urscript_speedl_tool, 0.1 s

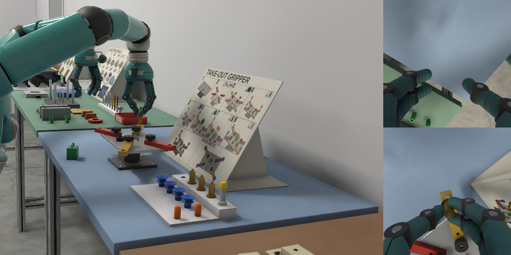R -149 238 1491, 5 100 2, 97 -4 -24, 2, tips 0 -11 145, 12 9 147, -12 7 146. L -353 212 1671, 0 100 0, -57 0 -82, 41, tips 0 30 145, 12 -29 146, -12 -29 146. Base. Camera 1217, 1 19 98, 100 -5 0

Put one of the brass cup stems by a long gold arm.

speedl(in_tool([0.000, -0.003, 0.020, 0.00, 0.00, 0.00]), a=5) # right
rq_move(255) # right
set_thumb([0.000, 0.000, 0.000]) # right
set_index([0.000, 0.000, 0.000]) # right
set_middle([0.000, 0.000, 0.000]) # right
speedl(in_tool([0.000, 0.000, 0.000, 0.00, 0.00, 0.00]), a=5) # left
rq_move(172) # left
set_thumb([0.000, 0.000, 0.000]) # left
set_index([0.000, 0.000, 0.000]) # left
set_middle([0.000, 0.000, 0.000]) # left
set_base([0.000, 0.000, 0.00])
